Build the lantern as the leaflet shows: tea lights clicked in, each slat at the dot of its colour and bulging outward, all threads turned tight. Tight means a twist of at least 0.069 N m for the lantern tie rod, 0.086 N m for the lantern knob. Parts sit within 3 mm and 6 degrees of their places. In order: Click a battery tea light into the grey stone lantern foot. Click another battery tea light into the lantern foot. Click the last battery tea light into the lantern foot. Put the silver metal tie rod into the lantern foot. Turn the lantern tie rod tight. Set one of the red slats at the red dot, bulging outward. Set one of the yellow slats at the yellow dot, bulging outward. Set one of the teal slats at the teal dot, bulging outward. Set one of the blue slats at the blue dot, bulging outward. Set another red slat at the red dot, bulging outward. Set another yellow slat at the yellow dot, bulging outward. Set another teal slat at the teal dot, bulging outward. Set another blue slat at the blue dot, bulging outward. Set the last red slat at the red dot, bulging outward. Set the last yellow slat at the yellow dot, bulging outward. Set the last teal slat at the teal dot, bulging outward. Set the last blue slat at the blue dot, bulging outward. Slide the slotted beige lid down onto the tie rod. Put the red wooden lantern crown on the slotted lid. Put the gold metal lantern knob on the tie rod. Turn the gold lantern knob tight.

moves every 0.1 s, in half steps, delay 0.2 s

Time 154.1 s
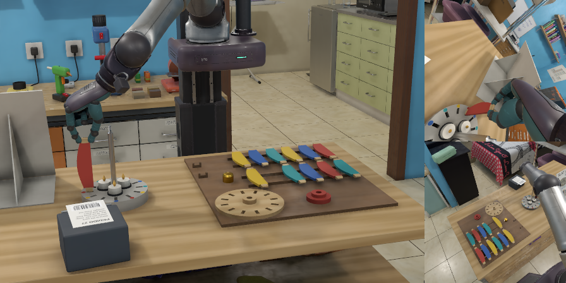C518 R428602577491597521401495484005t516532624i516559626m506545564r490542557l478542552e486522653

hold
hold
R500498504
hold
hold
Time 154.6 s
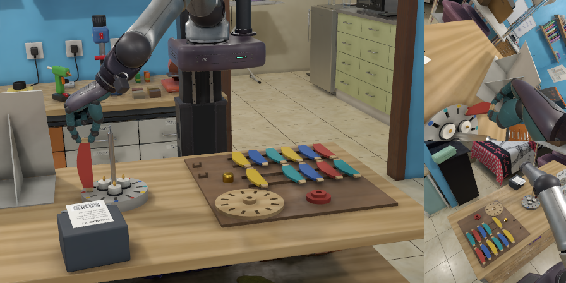C518 R429602577492597521401495484005t516532624i516559626m506545564r490542557l478542552e486522653

hold
R501494502
R501492502
R501490502
R499490503
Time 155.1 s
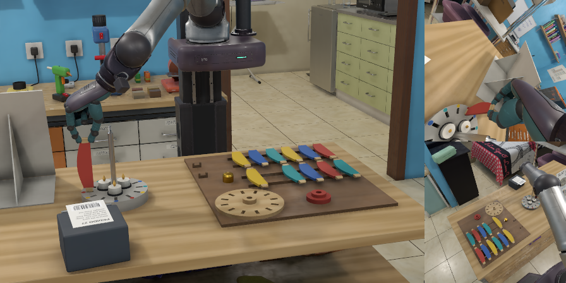C518 R429602578492597521401495484005t516532624i516559626m506545564r490542557l478542552e486521653

hold
hold
hold
hold
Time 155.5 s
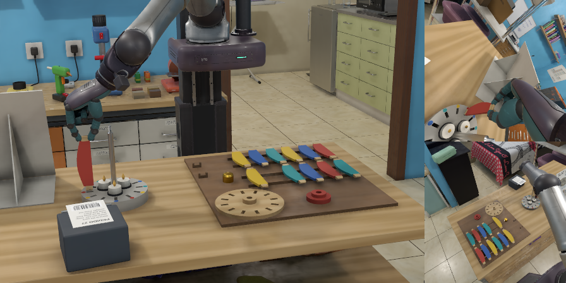C518 R428601577492597521401495484005t516532624i516559626m506545564r490542557l478542552e486521653

R504500502500496500500
R506500501502492499500
R506502501
R503504501502494499500
R501508502
